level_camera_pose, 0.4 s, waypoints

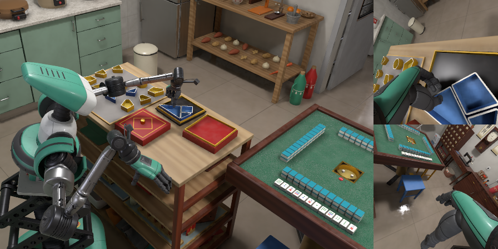R -67 936 939, 0 100 1, 100 0 -7, 96, tips 15 -12 123, 21 106 124, 4 106 125, -13 107 122, -28 104 102. L -2 1142 1771, -12 97 -23, 9 -22 -97, 14, tips 15 -32 125, 24 -61 125, 6 -61 125, -10 -39 63, -21 -39 57. Base. Camera 1194, 4 58 81, 100 -6 0
R483734485500600501600500493096t500500500i500500500m500500500r500500500l500500500 L500786693488597477509478403014t500500500i500500500m500500500r500500500l500500500 B500500500

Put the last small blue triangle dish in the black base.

L489778704492598481512482402014m500501500r500499502l500500502
